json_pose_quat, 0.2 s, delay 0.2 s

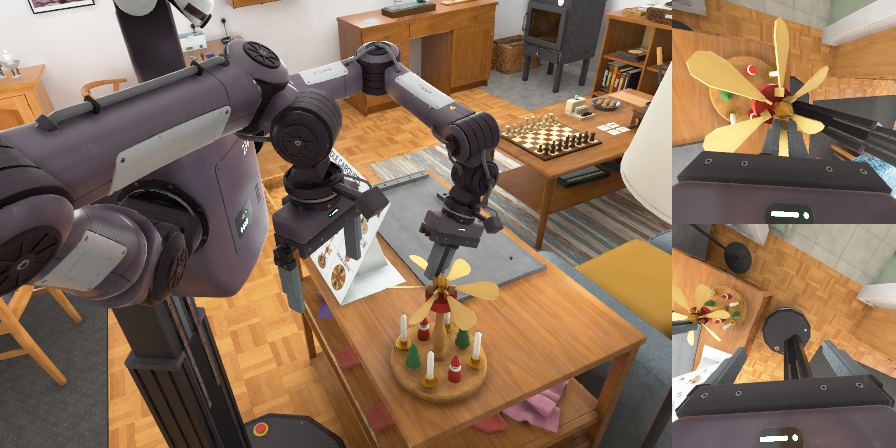R 293 -164 1241, 0 0 -100, -50 -87 0, 110. L 447 96 1021, -34 -32 -89, -81 -39 45, 11. Base. Camera 406 -627 1651, -16 81 -57, 99 13 -9
{"right": {"position": [0.293, -0.164, 1.241], "rotation": [0.002, 0.966, -0.258, -0.001], "gripper": 0.110}, "left": {"position": [0.447, 0.096, 1.021], "rotation": [0.231, 0.830, -0.504, -0.063], "gripper": 0.011}, "base": [0.000, 0.000, 0.000]}

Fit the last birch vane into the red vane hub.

{"right": {"position": [0.293, -0.165, 1.242]}, "left": {"position": [0.452, 0.094, 1.020], "rotation": [0.256, 0.824, -0.493, -0.112], "gripper": 0.009}}
